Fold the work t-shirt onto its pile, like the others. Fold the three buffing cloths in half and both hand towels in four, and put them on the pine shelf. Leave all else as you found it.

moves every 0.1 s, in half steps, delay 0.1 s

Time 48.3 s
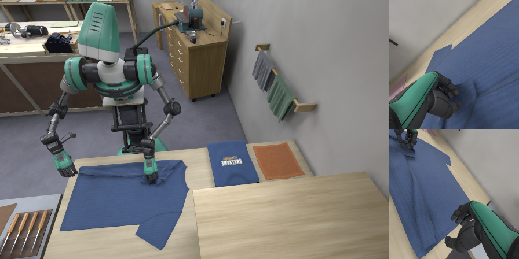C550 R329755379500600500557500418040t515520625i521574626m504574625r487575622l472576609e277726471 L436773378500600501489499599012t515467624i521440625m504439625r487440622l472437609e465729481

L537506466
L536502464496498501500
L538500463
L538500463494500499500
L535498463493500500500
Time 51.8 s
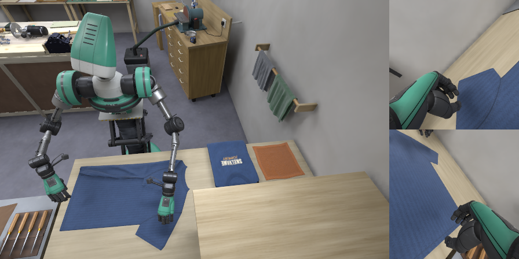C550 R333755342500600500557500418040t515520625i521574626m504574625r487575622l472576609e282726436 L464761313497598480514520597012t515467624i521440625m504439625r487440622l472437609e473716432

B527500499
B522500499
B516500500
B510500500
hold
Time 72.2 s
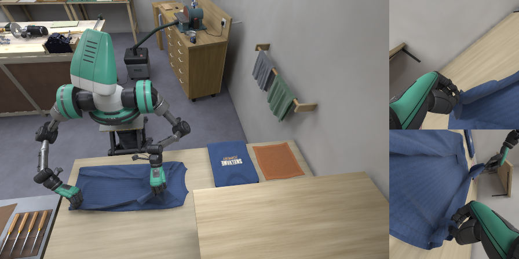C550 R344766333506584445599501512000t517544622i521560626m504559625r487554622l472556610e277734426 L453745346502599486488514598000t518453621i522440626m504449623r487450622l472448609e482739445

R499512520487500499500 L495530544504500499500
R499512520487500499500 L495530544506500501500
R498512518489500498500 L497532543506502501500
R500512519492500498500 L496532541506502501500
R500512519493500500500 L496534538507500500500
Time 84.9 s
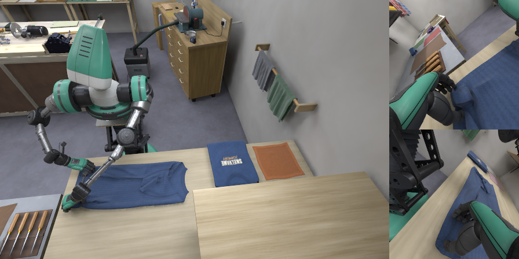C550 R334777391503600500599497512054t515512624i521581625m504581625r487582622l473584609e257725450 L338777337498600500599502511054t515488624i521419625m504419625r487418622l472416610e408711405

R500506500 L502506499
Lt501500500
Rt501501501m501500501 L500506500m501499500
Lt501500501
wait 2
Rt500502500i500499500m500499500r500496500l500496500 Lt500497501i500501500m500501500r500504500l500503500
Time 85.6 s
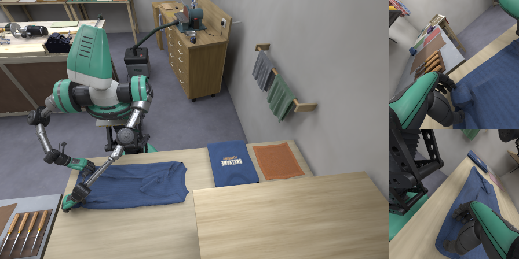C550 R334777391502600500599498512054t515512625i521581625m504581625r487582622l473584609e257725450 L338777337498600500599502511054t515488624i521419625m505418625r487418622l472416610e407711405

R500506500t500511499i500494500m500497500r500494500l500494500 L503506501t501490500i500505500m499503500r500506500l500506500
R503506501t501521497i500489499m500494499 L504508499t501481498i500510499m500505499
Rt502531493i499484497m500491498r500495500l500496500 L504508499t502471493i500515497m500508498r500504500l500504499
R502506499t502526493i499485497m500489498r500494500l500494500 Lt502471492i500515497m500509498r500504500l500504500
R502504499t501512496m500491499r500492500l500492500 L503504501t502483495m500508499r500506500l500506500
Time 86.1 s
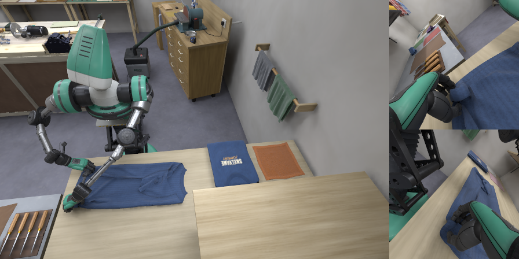C550 R334777392503600500599497512020t516536621i521568624m504574624r487575622l472577609e258725450 L339778337499600500599501511024t516467621i521431624m504425624r487425622l472423609e408711405

R500504500t500498501i500497500m500494500r500492500l500492500 L503502501t500496500i500505500m500506500r500508500l500507500
R501504502t499493503i500500501m500496501r500493500l500493500 L503504501t500504503i500502501m500503501r500507500l500507500
R503504501t499494503r500496500 L503506501t500505503i500501501
R503506501t499492503i501503501m500500501r500501500l500501500 Lt500508503i500498501m500500501r501500500l501500500
Rt499489504i501505502m500502502r500504500l500504500 L504506499t499511503i500497501r500498500
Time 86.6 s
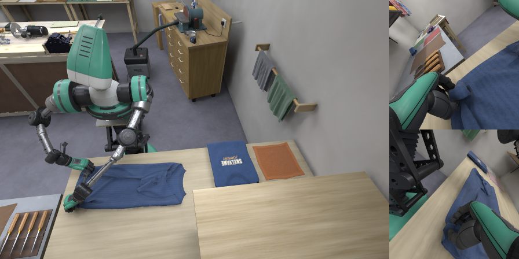C550 R335778392503600500599497512014t516535622i520563624m504566624r487565622l472566610e258726450 L339778338498600500599502511013t516462621i521436624m504432624r487434622l472432609e409712405

R500506500t499488503i501506502m500503502 L507508500t499512503i500496501l500497500
Rt500495501i500504501r500499500l500498500 Lt499508503i500497501m500499501r500502500l500501500
R503508501t500504499i500499499m500500501r500494500l500494500 Lt500500501i500501500m500501500r500504500l500504500
Rt501512497i500494499m500498500 L506508498t501491498i500506499m500503499r500504500
R503506501t502521494i500490498m500496499 L509510499t502482494i500511497m500507498r500503500l500503500
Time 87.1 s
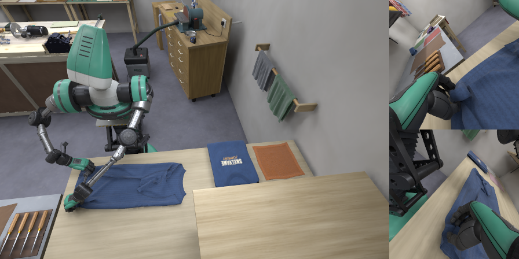C550 R336777392503600500599497512019t515531623i521565624m504565624r487564622l472566610e258726450 L339778338498600500599502511018t516466623i521434625m504432625r487435622l473433609e410712405

Rt503524491i499488497m500495499 L507508500t502478491i500513496m500508498l500502500
R502504499t502519492i499490497m500494499r500498500l500499500 Lt502481492i500512496r500502500l500502500
R502506499t502516493i499490497r500498500l500498500 L504506499m500505498r500502500l500502500
R503506501i500489496m500494498r500497500l500498500 L506506501t502484493i499513496r500502500l500502500
Rt502516493i500488496r500497500l500497500 L506508501m500505499r500502500l500502500
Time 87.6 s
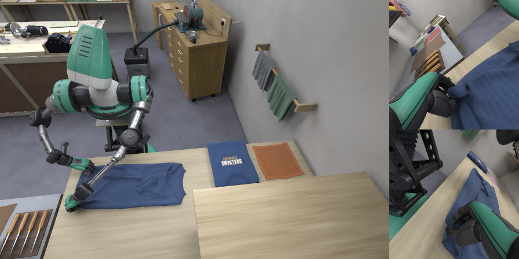C550 R337778392503600500599497512002t516544620i520560624m504562624r487561622l472563610e259726449 L340778338498600500599502512004t516457620i521438624m504438624r487439622l472437609e412713405

R503506501t502517493m500494499 L507508500t502484493i499514496m500505499r500502500l500502500
R503506501t502517492
Ri500487496r500497500l500499500 Lt502483492m500506498r500502500l500501500
Rt502518491m500494498l500499500 Li500515495l500501500
Ri499486495 L504510499l500501500
Rt502519491r500497499l501498500 Lt502482492m501506498l500501500
Rm501494498
Li499516495l500501500
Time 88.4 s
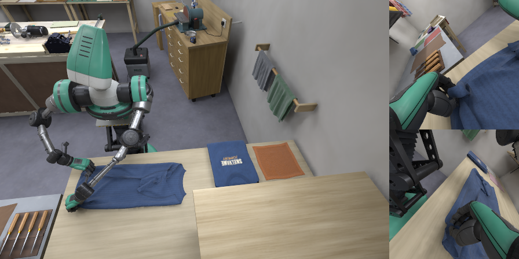C550 R337777392503600500599497512001t516544621i520560625m503560624r487558622l472559610e259727449 L341778338497600500599503512003t516456621i522437625m504438624r487442622l472440609e413714405

Ri500486495 Lm500507498r500501500
Lt502482491
R503502501501500502500 L506506498t502481491l500501500
R506494501501500504500t502520491m500494498 L509496499r500501500
R510480501501500504500 L513480501500500500500i499517494m501507497e532498491
R514462500499502506500i499485495 L516462502e544490488
R517452501500502507500m500492497r501498500l500499500 L520452501l500501500e546482486
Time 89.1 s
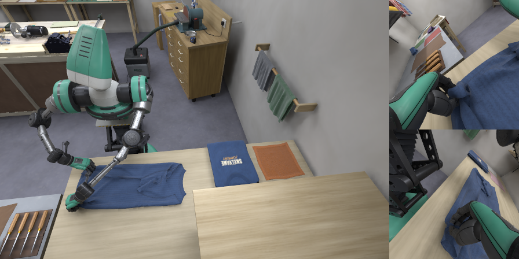C550 R338775392501600500599499512001t516544621i521560625m504560625r487557622l473558610e259727448 L342776338497600500599503512003t516456621i522438625m504439625r487443622l472441609e416714404

R520452501501500509500t502520490i499484494 L521450503501500502500e546476486
R523454502500500507500t502521490 L521452503e543476489
R524454501499500506500r500498500l500499500 L523454502502500503500e541482493
R526454500501500504500 L523454502501500504500m500507497
R527454501501500504500i499484494m501492497 L526454500
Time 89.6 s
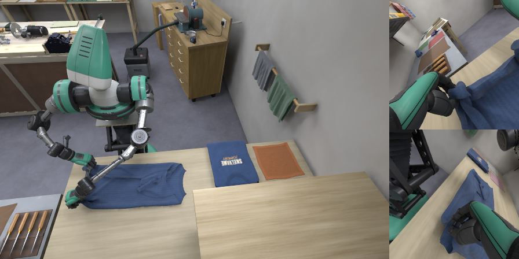C550 R343763392494600499599506512001t516544622i521560625m503559625r488556622l473557610e261727441 L348763338496600500599504512003t517457622i522438625m504439625r487444622l472442609e429708401

R530456502 L527456501501500504500
R530458502499500503500i500483494 L530458502t502480490
R532460501499502503500 L533458502501500504500
R534462501501502504500l500499500 L533460502501502504500
R537464502501500504500t502522489r500498499 L535464503501502504500
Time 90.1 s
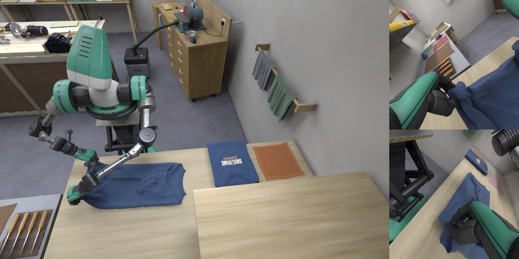C550 R351751392491600499599509511001t516544622i521560626m504559625r487555622l473556610e267730430 L355751338492600499599508512003t517457621i522438625m504439625r487444622l472442609e439706401

R539464501499500506500 L539466501501500504500
R542468501 L542468501501500504500
R544470502499500503500 L543468503501500504500
R542474501499500503500 L541474504499500503500e537490509
R532482501499500503500 L533482502499500503500
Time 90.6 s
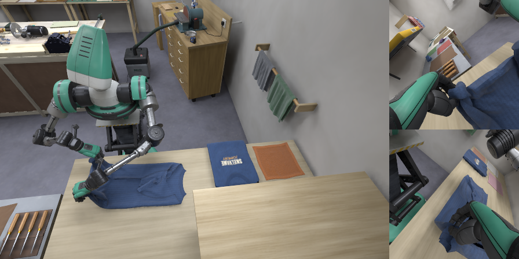C550 R362742393486599499598514511001t517543622i522560626m504559625r487554622l473555610e279732417 L366742339488599499599512512003t517456621i522438625m504439625r487444622l472442609e449705403

R520488501499500503500 L520488501
hold
hold
L500500500
hold
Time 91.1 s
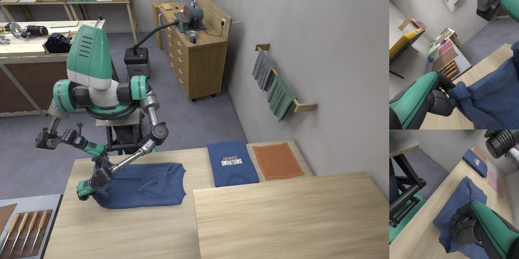C550 R367739393484599498598516511001t517543622i522560626m504559625r487554622l473555610e285732412 L370739339486599499598514512003t517456621i522438625m504439625r487444622l472442609e453704404

hold
hold
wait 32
B500501500
B500507500
B501517500
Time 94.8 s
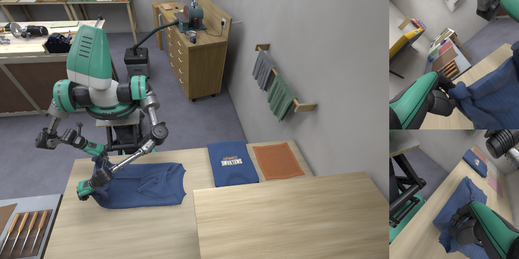C550 R367739393485599499598515511001t517543622i522560626m504559625r487554622l473555610e285732412 L371739339487599499598513512003t517456621i522438625m504439625r487444622l472442609e454704404

B501528500
L510500501499500503500 B501537500
B502545500
Rm501492497 B502552500
B502558500
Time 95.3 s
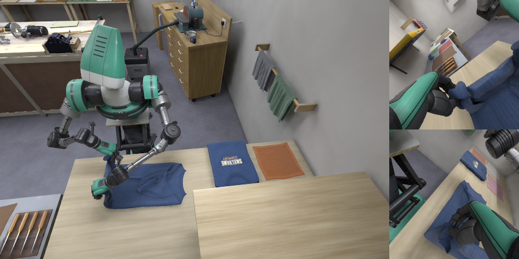C550 R386739395485599498598515511001t517543622i522560626m504559625r487554622l473555610e301732414 L390739341486599498598514512003t517456621i522438625m504439625r487444622l472442609e470704406

B503561500
Rt502523489 Lr500501500 B503562500
B502561501
R500500500 B502558501
Ri498483493m500491496 B502553500
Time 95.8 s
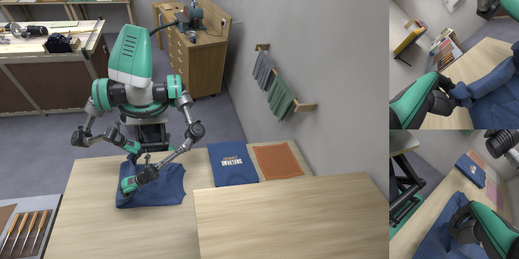C550 R419739398484599499598516512001t517544622i522560626m505559625r487554622l473555610e334732417 L423740344486599498598514512003t517456621i522438625m504439625r487444622l472442609e503704409

Rl500499500 B502547500
B502539500
B501529500
B501519500
hold
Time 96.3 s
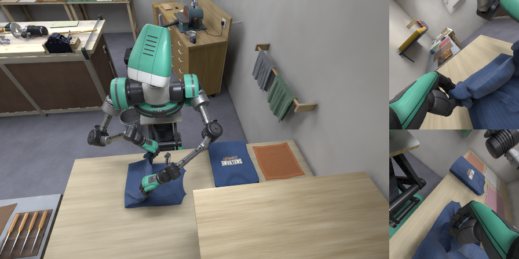C550 R441739399484599499598516512001t516544622i520560626m504559625r487554622l473554610e357732418 L445740345485599498598515512003t517456621i522438625m504439625r487444622l472442609e526704411

hold
hold
hold
hold
hold
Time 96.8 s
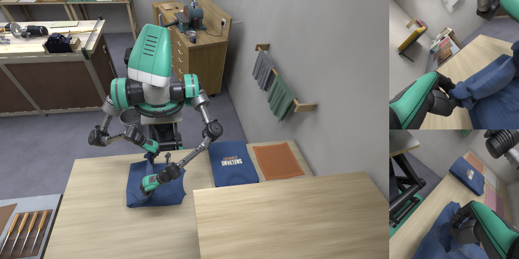C550 R441739399485599499598515511001t516544622i520560626m504559625r487554622l473554610e359732418 L445739345486599498598514512003t517456621i522438625m504439625r487444622l472442609e528704411

hold
hold
hold
R509504499 L509504499
R519512500499500503500 L521512498499500503500
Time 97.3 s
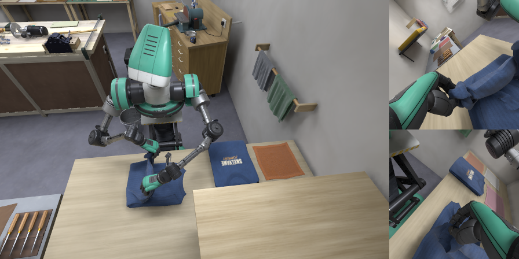C550 R441739399485599498598515511001t516544622i520560626m504559625r487554622l473554610e359732418 L445740345486599498598514512003t517456621i522438625m504439625r487444622l472442609e528704411

R529520497 L531520496
R537524498499500503500 L536526496501500504500
R538528496499500503500 L538530496499500506500
R538530499498500504500 L538532496499500506500
R536534500498500504500 L537532498499500506500
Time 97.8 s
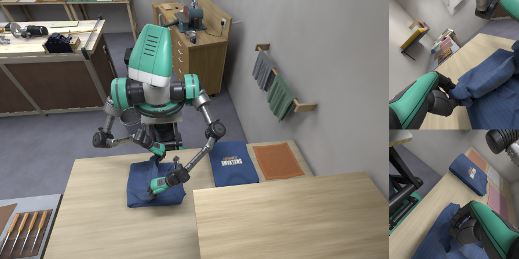C550 R450746399481598498598519511001t516544622i520560626m504559625r487554622l473554610e365734416 L454746344482598498598518512003t517456621i522438625m504439625r487444622l472442609e532708414

R533536500498500504500 L534534497499500506500
R532536501499500506500 L532536498499500506500
R532536501499500506500 L531538499500502507500
R530538502499500506500 L529538500500502507500
R527540501499500506500 L527540501499500506500
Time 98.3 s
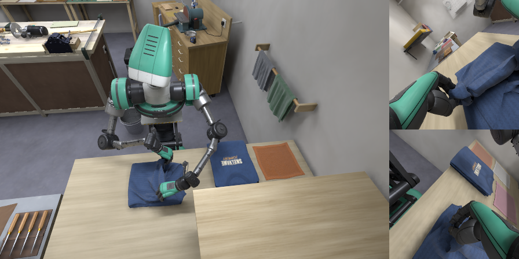C550 R459756399476597497596524511001t516544622i520560626m504559625r487554622l473554610e373736415 L463756344476597497596524511003t517456621i522438625m504439625r487444622l472442609e536714418

R525542502499500506500 L526540500499500506500
R524540504499500506500 L523538499499500506500
R518532502 L517532501501500504500e502508506
R513524501499500503500 L513524501499500503500
R506512501
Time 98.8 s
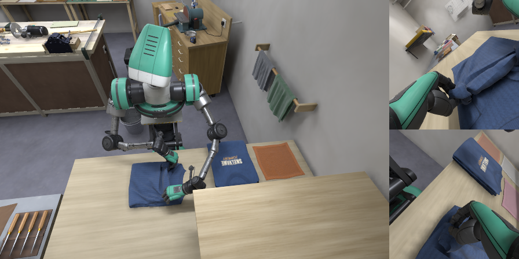C550 R465766399471596497595529511001t516543622i520560626m504559625r487554622l473554610e379738415 L469766344471596497595529511002t517456621i522438625m504439625r487444622l472442609e537718422

hold
R500498500
R500500500 L500500500
hold
hold
hold
R501498502
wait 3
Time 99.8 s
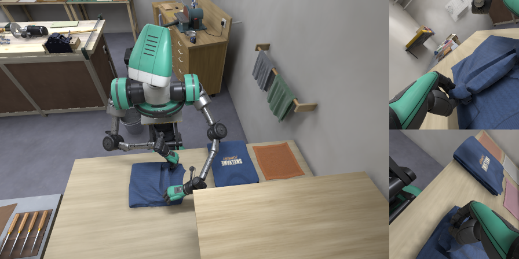C550 R466767399471596497595530511001t516543622i520560626m504559625r487554621l473554610e380738415 L469767344471596496595529511002t517456621i522438625m504439625r487444622l472442609e537719422

R503508501501500494500 L494508494502500496500
R503516501501500490500 L488518489501500490500
R501520502501500487500 L486522485501500487500
R501520502501500487500 L487520487501498487500
R502512499499500491500 L493510493
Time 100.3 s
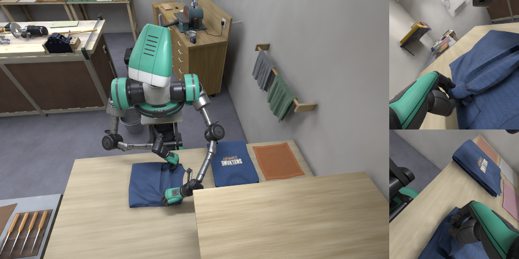C550 R466771400478597498597522511001t516543622i520560626m504559625r487554621l473554610e377740418 L467771342478597498597522511003t517456621i522438625m504439625r487444622l472442609e533718419

hold
R500500500500500500500
hold
L500502500
hold
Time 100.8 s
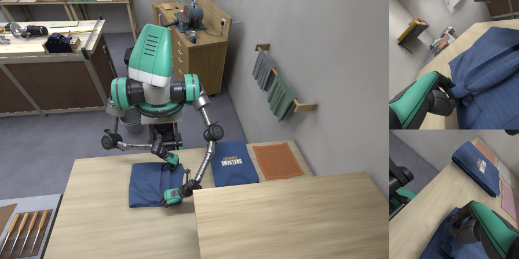C550 R467772399480598497597520511001t516544622i520560626m504559625r487554621l473554610e376740419 L467772341480598497597520512003t517456621i522438625m504439625r487444622l472442609e531717418

Rt502520491i500484494m500493497
R501500502502500499500t501516493i500487495m500494497 L500498500501500497500
R501500502501500497500t501514494i500488495r500499500 Lt501484493i498515495m500506498
R501500502501500494500t500508497i500491497m500496498r500501500l500502500 L500500500499500496500t501487495i498513496m500505498
R500498500501500494500t499496500i500498499m500500499r500505500l500505500 L500500500501500494500t501489495i499512496
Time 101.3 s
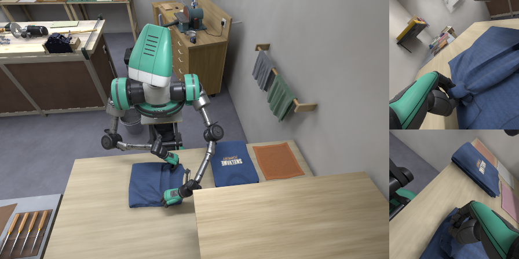C550 R467772400482598498598519512001t516543623i521560626m504559625r487554622l473554610e375741420 L467772341481598498597519512003t516456621i521438625m504439625r487444622l472442609e531717418

R500498500501500494500t499489502i500501500m500503500r500508500l500505499 L500498500501500494500t500495498i500509497m500503499r500498500l500498500
R503500501501500494500t499490502l500507500 L500498500501502494500t499506501i500502499m500499500r500494500l500494500
R503500501501500494500t499488501i500506500m500505500r500506500l500507500 L503498501500502493500t499513502i500498500m500496500r500492500l500493500
R500498500501500494500t499495500i500503500m500503500r500503500l500506500 L501498502500500493500t499513502r500493500l500494500
R500498500500500493500t500494500i500506500m500505500r500505500l500507500 L501500502501500494500t500514502i500493501m500494501r500493500l500493500
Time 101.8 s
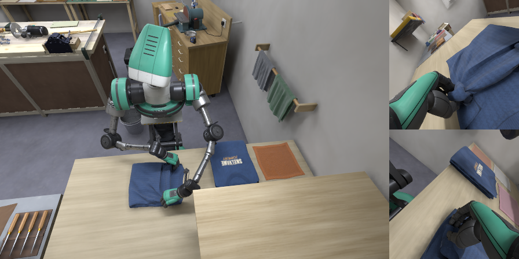C550 R467771400487599499598513512017t515530624i521562625m504563625r487563622l473564609e374741421 L467772341487599499599513511013t515466623i521438625m504437625r487438622l472436609e531716417

Rt500498500i500503500m500503500r500503500l500504500 L500498500501500494500t500506501i500496500m500497500r500496500l500495500
R501498502501500494500t500495500i500506500m500506500r500506500l500506500 L500498500501500494500t500505500i500495500m500495500r500494500l500494500
R501498502501500494500t500497500i500503500m500503500r500503500l500503500 L500498500501500494500t500501500i500498500m500498500r500497500l500497500
R500498500501500494500t500494500i500506500m500506500r500506500l500506500 L500500500501500494500t500505500i500495500m500494500r500494500l500494500
R500498500501500494500t500497500i500503500m500503500r500503500l500503500 L500500500499500496500t500503500i500497500m500497500r500497500l500497500
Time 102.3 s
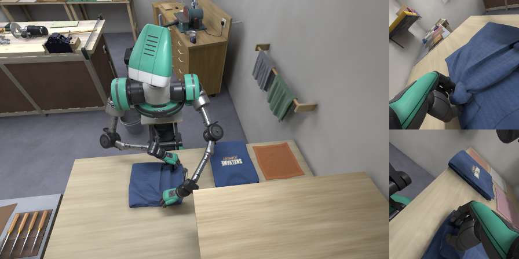C550 R468771400492600500599508512029t515525624i521569625m504569625r487569622l473571609e372742423 L467772341492600500599508512030t515476624i521431626m504431625r487430622l472428609e530714416

R501498502499500496500t500495500i500505500m500505500r500505500l500505500 L501498502499500496500t500504500i500495500m500495500r500496500l500496500
Ri500503500 Lt500503500
R500500500m500502500
hold
hold
R500490500501504497500t500499500i500501500m500501500r500501500l500501500 L502490499501500497500r500499500l500499500
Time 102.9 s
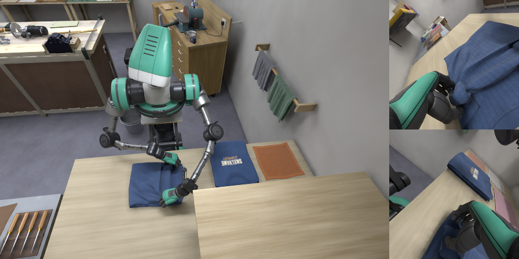C550 R468771400495600500599505512040t515520624i521574625m504575625r487575622l472577609e371742423 L468772341495600500599505512040t515481624i521426626m504426625r487426622l472424609e530714416

R500476500501508497500t500497500i500502500m500502500r500502500l500503500 L502476499t500502500i500498500m500498500r500497500l500497500
R501464502499512496500t500496500i500503500m500503500r500503500l500503500 L502462499501500497500t500503500i500497500m500497500r500496500l500496500
R503454501499516496500t500497500 L503452501499500496500t500502500i500498500m500498500r500498500l501498500
R500450500499518496500t500496500i500504500m500504500r500504500l500503500 L504448499499500496500t500504500i500496500m500496500r500496500l501496500
R500450500499518496500t500498500i500502500m500502500r500502500 L504450499499500496500t500502500i500498500m500498500r500499500l500498500e510470493
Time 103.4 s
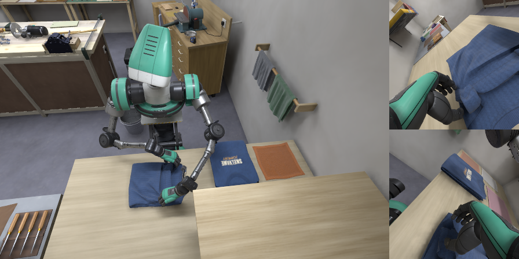C550 R468764400498600500600502503046t515516624i521577625m504577625r487578622l472580609e371742423 L468764341498600500599502512045t515483624i521423626m504423625r487422622l472420609e532711415

R500460500501514497500t501497500i500503500m500503500r500503500l500503500 L503460501t500504500i500496500m500496500r500497500l500497500
R503472501501510497500 L502470499501500497500r500498500
R503486501 L502486499
Rt500499500 L500494500
hold
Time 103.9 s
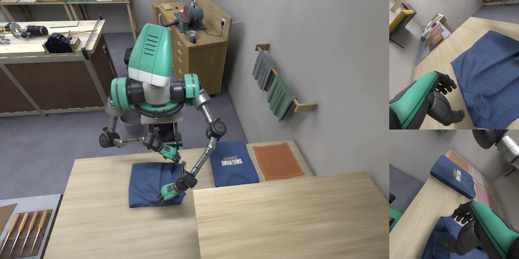C550 R469755400501600500600499492053t515513624i521581625m504581625r487581622l472583609e371741423 L469755341501600500599499512053t514487624i521419626m504419625r487419622l473417609e533705414

hold
hold
hold
L501500502
hold
hold
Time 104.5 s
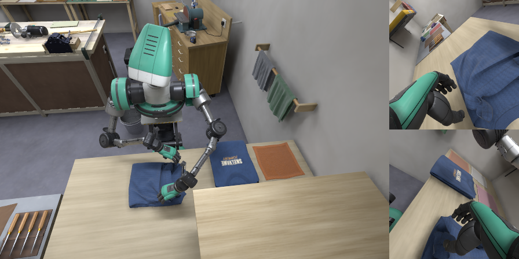C550 R469755400501600500600499492054t515512624i521581625m504581625r487581622l472583609e371741422 L469755341501600500599499512054t514487624i521419626m504419625r487419622l473416609e533705414

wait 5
R500492500 L500494500e495508503
R500478500e495474496 L500476500e484514508
R500462500e491452494 L500458500498500501500e471506514
R498454501e489440495 L500450500e466492513
R499454503e491440497 L499456503e464486511
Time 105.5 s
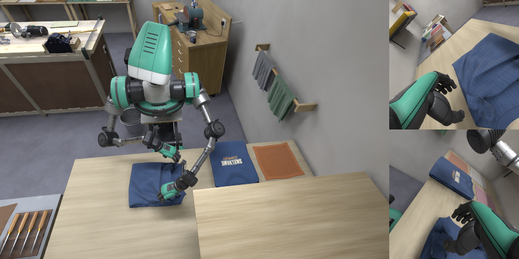C550 R469750399501600500600499492054t515512624i521581625m504581625r487581622l472583609e371736421 L470750341500600499599500512054t514487624i521419626m504419625r487419622l473416609e530707415

R500462500e491446501 L499466503e464482511
R500478500e491456504 L500480500e468488509
Re493478500 L499496498502500499500e476500504
L500504500e488508500
R499500498
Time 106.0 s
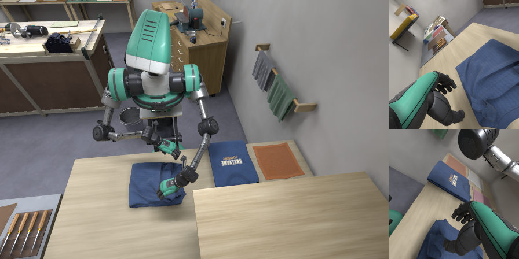C550 R469742400501600500600499492054t515512624i521581625m504581625r487581622l472583609e368723421 L469742341500600500599500512054t514487624i521419626m504419625r487419622l473416609e522704418

hold
hold
B500501499
B499502493
B497505483
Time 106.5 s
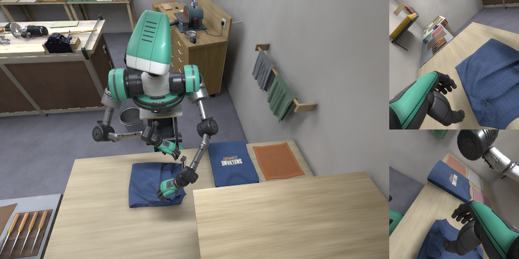C550 R469742400501600500600499492054t515512624i521581625m504581625r487581622l472583609e368723421 L469742341500600500599500511054t514487624i521419626m504419625r487419622l473416609e521705418

B495508472
B494510463
B492513454
B491515446
B490517439
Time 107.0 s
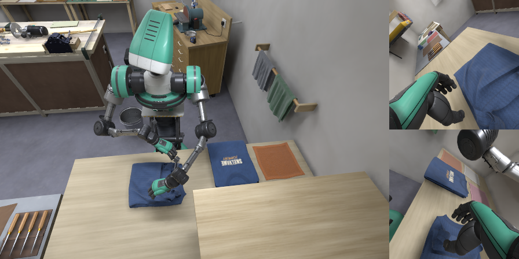C550 R463742401501600500598499480054t515512624i521581625m504581625r487581622l472583609e366723434 L457742342500600500600500500054t514487624i521419626m504419625r487419622l473416609e518705413

B489519432
B488521427
B488522424
B488523421
B488523420
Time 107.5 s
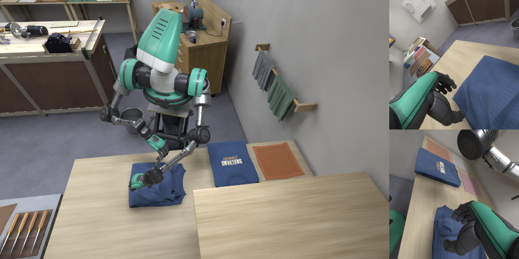C550 R453742406501600500590499456054t515512624i521581625m504581625r487581622l472583609e367723462 L432742351500600500597500474054t514487624i521419626m504419625r487419622l473416609e508705403

B487522420
B487522422
B488522425
B489520429
B490518435
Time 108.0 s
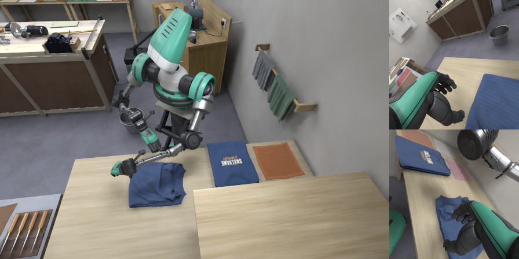C550 R442742415501600500573499431054t515512624i521581625m504581625r487581622l472583609e377723494 L406742368500600500585500447054t514487624i521419626m504419625r487419622l473416609e495705395

R499500498 B491517442
B492514449
L500500500 B493511457
B494509467
B496507477
